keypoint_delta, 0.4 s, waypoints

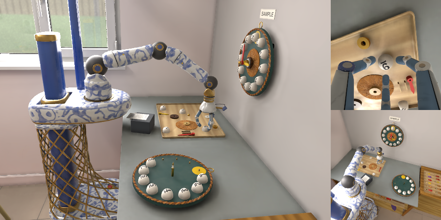R 251 624 1300, -1 100 0, -67 -1 -74, 53, tips 0 -35 146, 30 17 146, -30 17 146. Base. Camera 660, 1 38 92, 100 -3 0

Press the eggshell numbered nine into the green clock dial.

R499513500499500497505500503t500502500i498499500m502499500 B500500500
